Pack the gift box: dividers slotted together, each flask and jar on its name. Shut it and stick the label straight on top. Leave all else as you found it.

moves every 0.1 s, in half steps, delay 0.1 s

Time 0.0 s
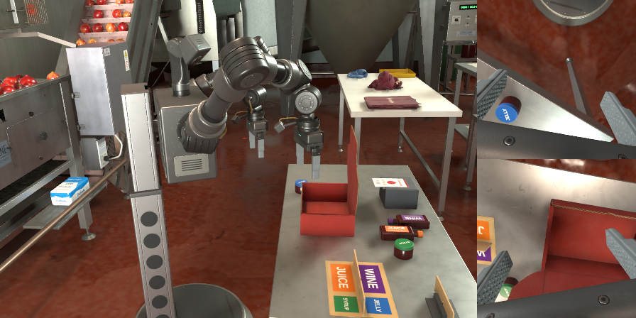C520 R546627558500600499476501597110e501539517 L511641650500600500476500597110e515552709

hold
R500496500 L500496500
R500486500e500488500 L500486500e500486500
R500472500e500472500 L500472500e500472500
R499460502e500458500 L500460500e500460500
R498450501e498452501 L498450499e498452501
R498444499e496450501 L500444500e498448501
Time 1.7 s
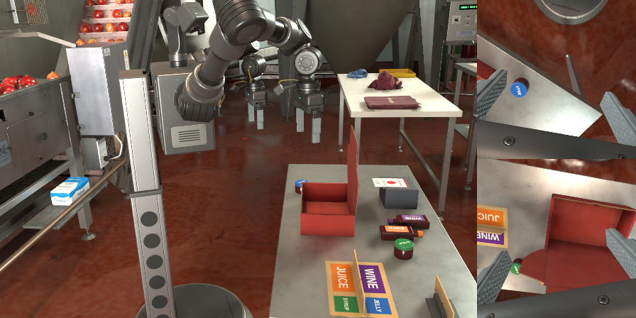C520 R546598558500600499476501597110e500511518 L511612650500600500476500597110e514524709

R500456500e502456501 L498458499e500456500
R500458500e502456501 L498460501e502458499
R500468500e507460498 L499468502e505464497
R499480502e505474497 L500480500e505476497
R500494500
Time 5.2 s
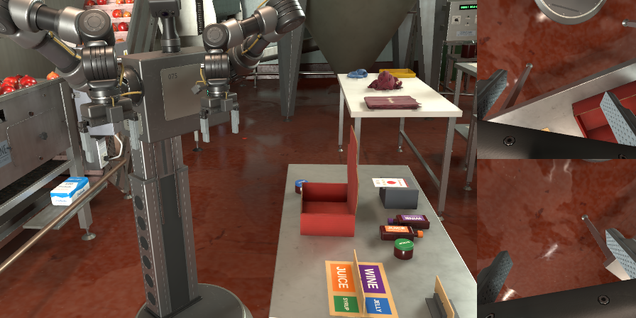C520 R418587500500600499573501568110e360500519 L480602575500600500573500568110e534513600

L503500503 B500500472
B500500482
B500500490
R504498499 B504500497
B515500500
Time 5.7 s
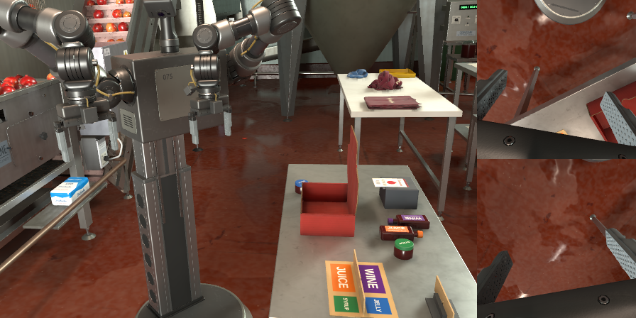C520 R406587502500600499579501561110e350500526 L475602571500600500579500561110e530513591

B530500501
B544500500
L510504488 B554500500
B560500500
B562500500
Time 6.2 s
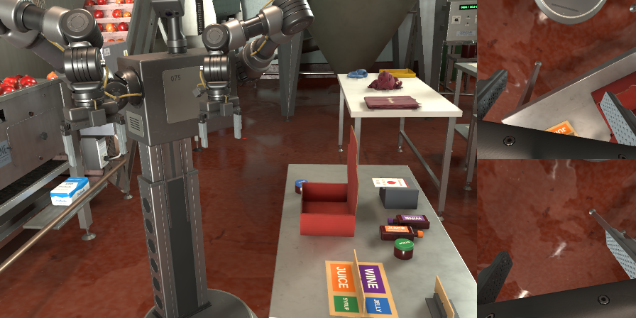C520 R418587486500600499579501561110e364499508 L487602555500600500579500561110e544513572

L499498504 B560500500
B552500500
B542500500
B528500500
hold
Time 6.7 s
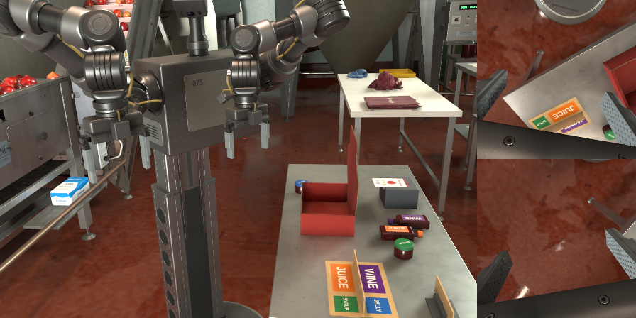C520 R435588464499600500579501561110e379499488 L504602533500600500579500561110e560513553

B502500505
B499500513
B500500525
B500500535
B500500546
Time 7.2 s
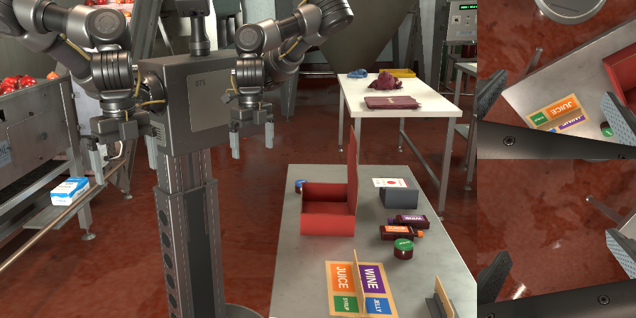C520 R441587463500600499576501565110e387499483 L507601535500600500576500565110e563513559

R507502498 B500500555
L501498504 B500500562
R500496506 B500500569
B500500574
B500500580
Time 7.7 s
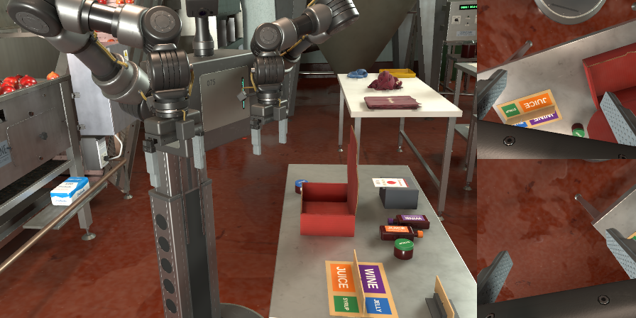C520 R472587461500600499560501580110e416499469 L520601546500600500561500580110e569513583

B500500582
B500500583
L499500504 B500500583
B500500582
B500500579
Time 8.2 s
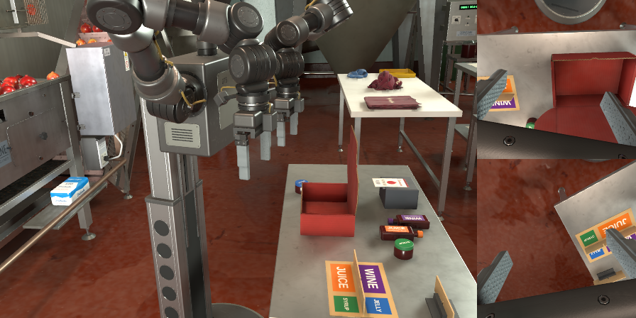C520 R513587470500600499534501594110e456499461 L534602566500600500534500594110e570513615

B500500576
B500500569
B500500562
B500500554
B500500546
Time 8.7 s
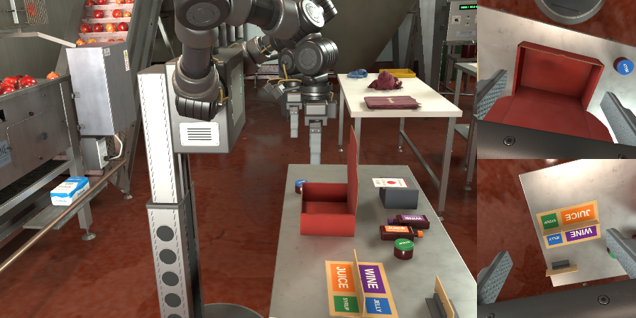C520 R541587485500600499511501599110e485499463 L540602583500600500512500599110e564513637

R498500499 L499500498 B500500536
R499500498 B500500526
R497500497 B500500515
R497500497
hold
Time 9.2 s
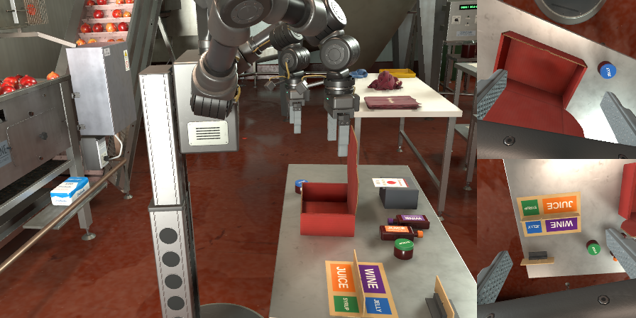C520 R554587496500600499499501600110e501499467 L541602593500600500500500600110e559513649

hold
hold
hold
hold
R500500500
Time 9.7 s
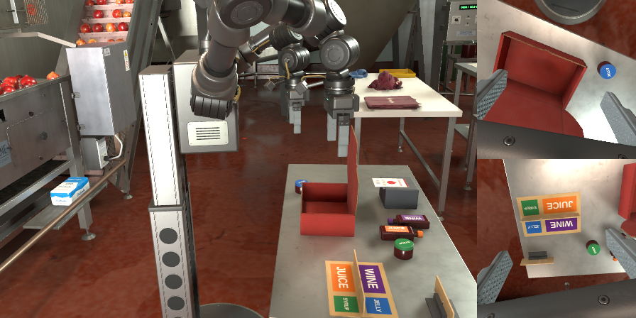C520 R554587496500600499499501600110e501499466 L541602593500600500500500600110e559513649

R498500493
R498500485501502498500
R497502474504502495500e475510485
R497504468504504493500e469514479
R493508459504504493500e461520475
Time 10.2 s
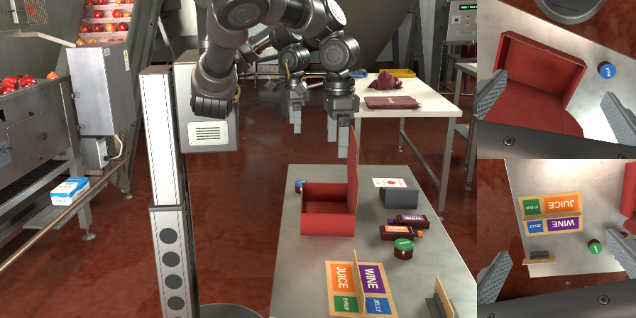C520 R554587493501600500500500600110e498500465 L541602593500600500500500600110e559513649

R489510451504504493500e459526470
R488516447507504491500e452534465
R487522442507504491500e449540461
R483532441509502492500e449550461
R481540443509500492500e449558459
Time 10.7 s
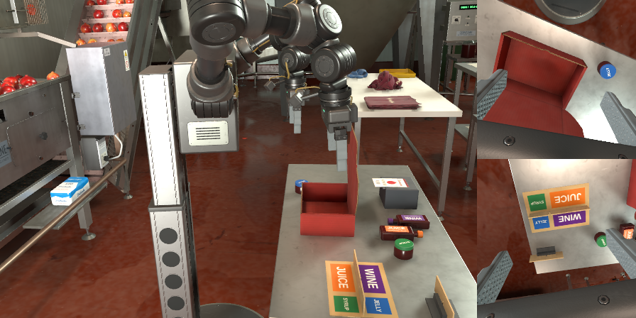C520 R551591481508600505503495600110e488508457 L541602593500600500500500600110e559513649

R479550448510498493500e450568457
R480560455510496493500
R483572464510492493500
R486582475510488493500e473592463
R491588487512484495500e485600465
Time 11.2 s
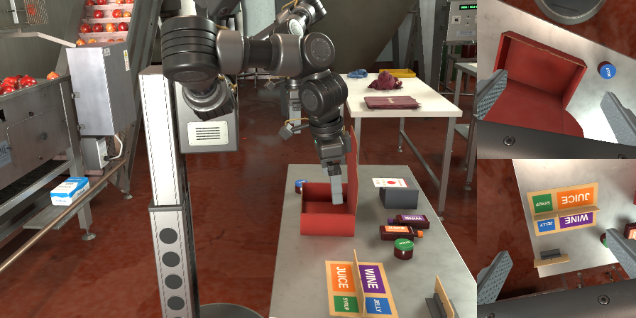C520 R546604469514598514500486599110e476525447 L541602592500600500500500600110e559513649

R495592503512480495500e498602470
R502596515509474496500e515598477
R508598529507468496500e524602480
R514596539505464497500e543598487
R522588548503460497500e556584493
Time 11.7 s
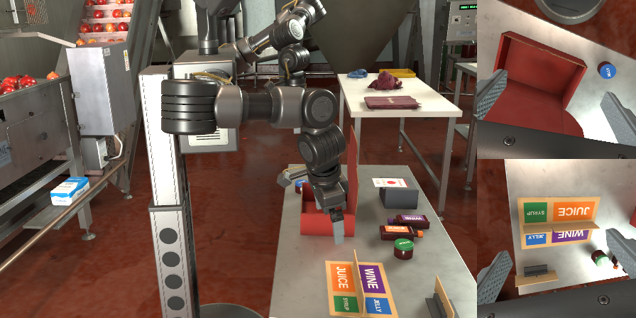C520 R546626470515595526481477595110e476549440 L541602592500600500500500600110e559513649

R523584552501456496500
R526574553497452495500
R527566551493450496500e576560509
R530556548490448497500e583544515
R532546540487448496500e586516518
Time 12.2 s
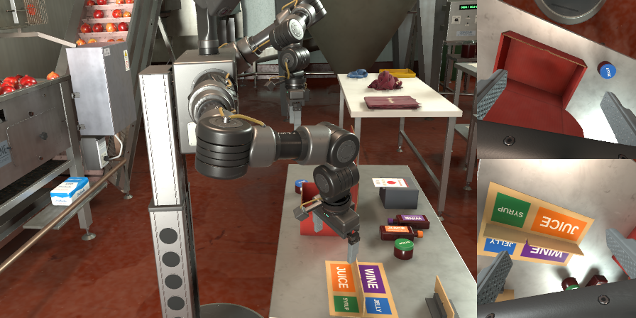C520 R552646482507595530446478581110e492567440 L541602592500600500500500600110e559513649

R532536532485448496500e585504522
R532526519481450495500e583490523
R530520511480452496500e578490526
R531512500478454496500e570480526
R529506494478458498500e565476527
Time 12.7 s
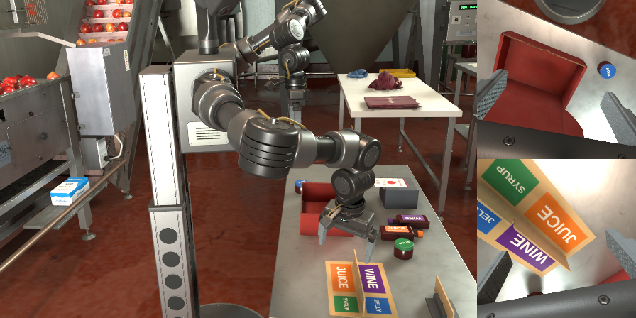C520 R560655489499598519416489553110e512568445 L541602593500600500500500600110e559513649

R529500485476462495500e557470525
R528494483478466498500e549470524
R524490480480470498500e540468520
R522488479482474499500e532472518
R519488478484480498500e526474518
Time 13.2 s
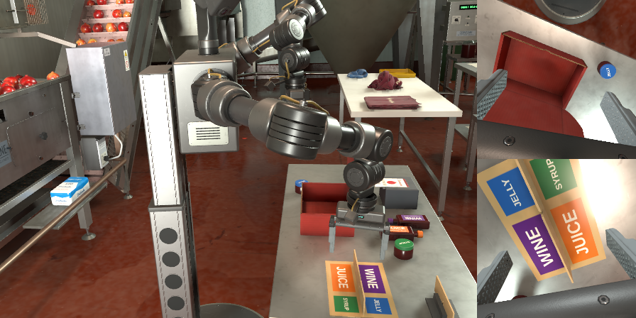C520 R567655485497600500403497526110e525562451 L541602593500600500500500600110e559513649

R515490483486484498500e521478514
R510492486490488499500e516482511
R507494491
hold
hold
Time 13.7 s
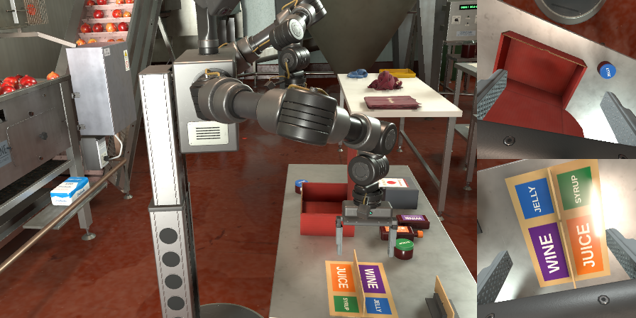C520 R570652481499599490401500513110e530557454 L541602593500600500500500600110e559513649

hold
R496520513492500500460
R492542527485500500460
R492556535483500501460
R495550534485500502460
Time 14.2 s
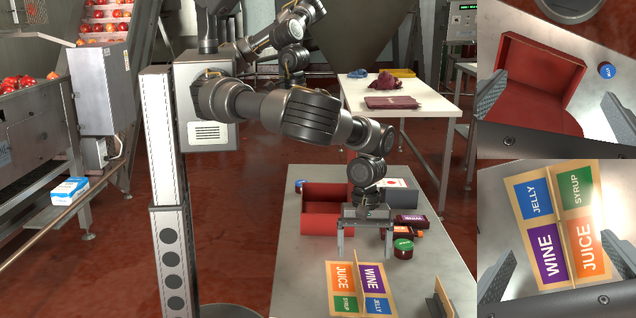C520 R569656483499599486401500513092e534558456 L541602592500600500500500600110e559513649

R496532522491500502460
R497512510496500501461
hold
hold
R500500500
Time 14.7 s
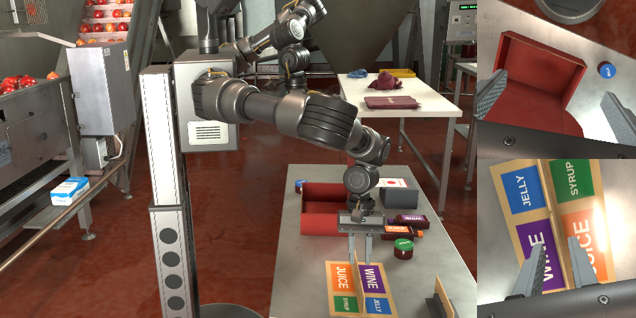C520 R569663488497598479401500513024e541562462 L541602593500600500500500600110e559513649

R501512498
R500530494502500501500
R497546489
R498554487
R497548489
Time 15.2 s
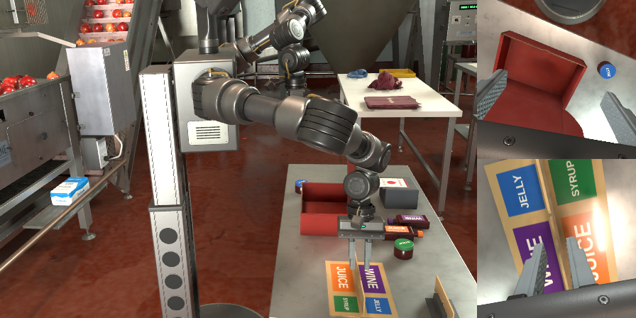C520 R568669486497598479401500513024e541567462 L541602593500600500500500600110e559513649

R500536494
R499522498
R500512500
hold
hold
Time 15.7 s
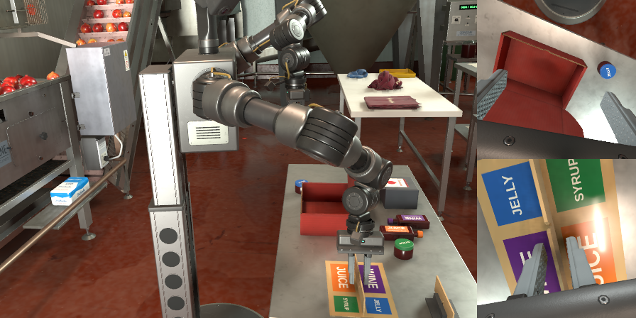C520 R568676485497598479401500513024e541570463 L541602593500600500500500600110e559513649

hold
R500500500500500500476
hold
hold
hold
hold
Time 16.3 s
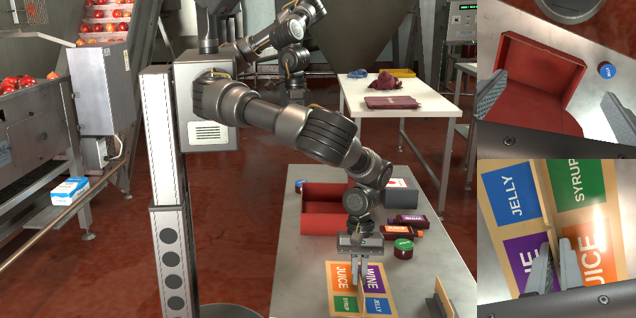C520 R568676485497598479401500513003e541570463 L541602593500600500500500600110e559513649

hold
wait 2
R500476500e501480498 L504516514501474502500
R497452503 L508532529503448505500
R486432521504496501500 L511546543502426507500
R471430544507490504500 L514550548504420509490
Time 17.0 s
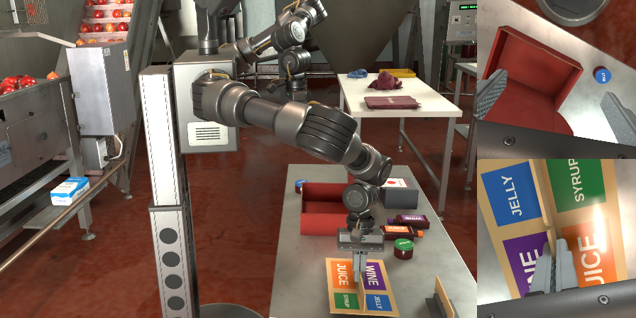C520 R568670485497598480401500513002e540565461 L542606596498600501478499598110e562518652

R461436566511486505500 L513552549506416510500
R455448577513486504500 L513552549507414510480
R455458585513488504500 L513550549508414509500
R460462590512490503500e530476527 L514552548508414509483
R468464597507492504500e550472545 L514550548510416509500
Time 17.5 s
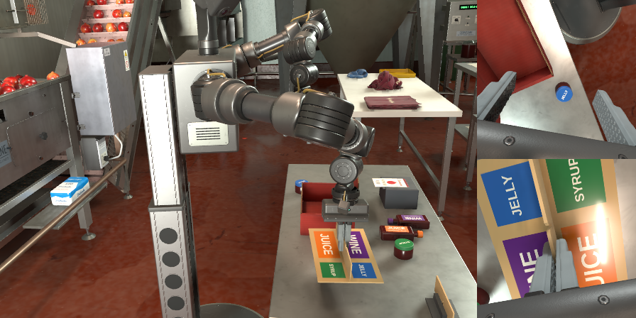C520 R559657502497599489400497503002e541559462 L545618607489599501420490560084e569531664

R475468601e567462571 L514552548512416510490
R484472601501500502500e573460587 L513554549512416508500
R490474601498504501500 L512552545512416508495
R496478601496508501500 L512552545514414508500e503546547
R500484604494508500500e570474628 L511554543516414511500
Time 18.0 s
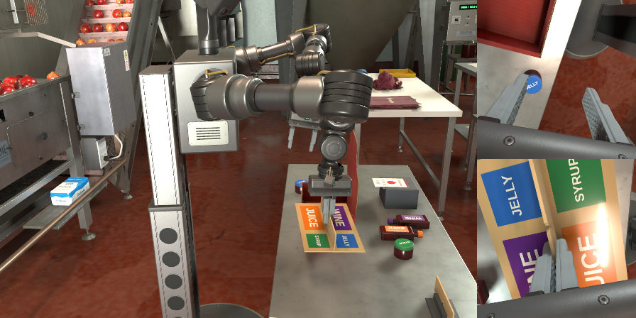C520 R555650524496599491400496501002e555552478 L548629617482598501402482500064e571541674

R502488602492510500500e562466640 L511554543516416511500
R502490602490510499500e552472639 L509554540516418511500
R504492603490512499500e540486636 L509554540518418509500
R506496604492510498500e529496625 L510556538520416510500
R511500601494508498500e518496621 L511556536520418510500
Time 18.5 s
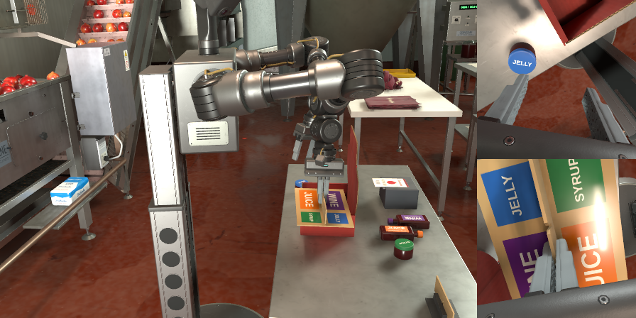C520 R556647549495599484401496510002e570547510 L551643627473596498428479434064e571554685

R513504601495508496500e508484625 L511558534521416512500
R517504601e499480620 L514554533521418512500
R522506600497502497500e497492607 L514554533523420513500
R525508588 L512550530521428512500
R525506574501500498500 L511544526520436512500
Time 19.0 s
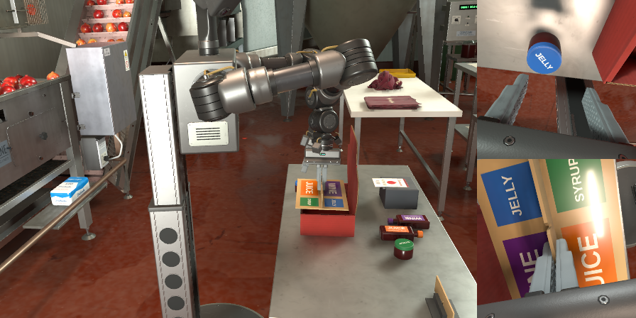C520 R560648573496598479401499515002e573544539 L554656636466594494490490401064e569566694

R515504544 L506526514513460506500
R505502518 L503510505
hold
L499498498500500500500
hold
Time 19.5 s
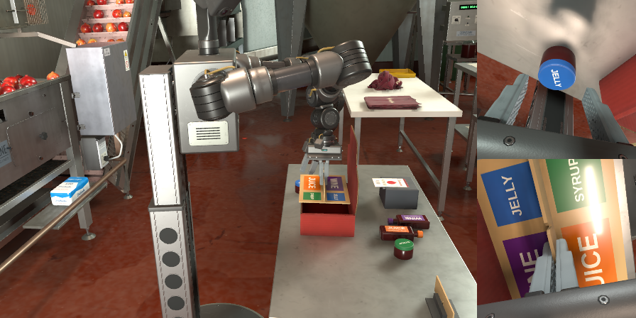C520 R563649583496598479401499515002e572546548 L556662639463593493520500402064e568571698

hold
R511524499501500498500
R518544495 L500500500
R516552494
R509544498
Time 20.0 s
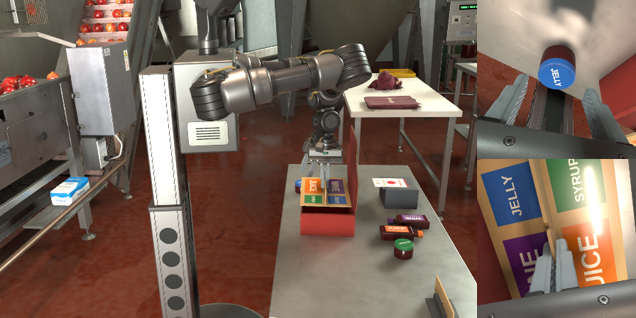C520 R565653583497598479401500515002e573549548 L556662639463593492520500402064e568571698

R502544501
R500550500
R498556499
R500558500
R500552500e500538515
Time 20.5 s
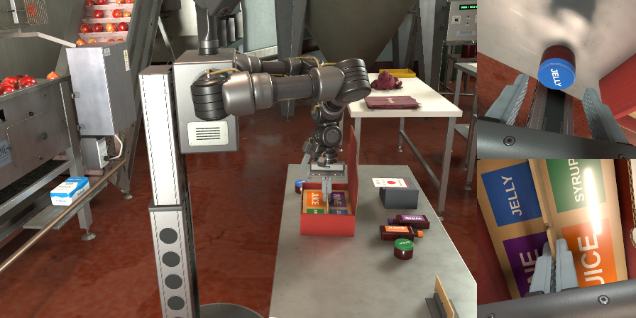C520 R566665582497598479401500515002e573559550 L556662639463593492520500402064e568571698

R500546500
R500530500
R500520500e500524494
R500510500e500518492
hold
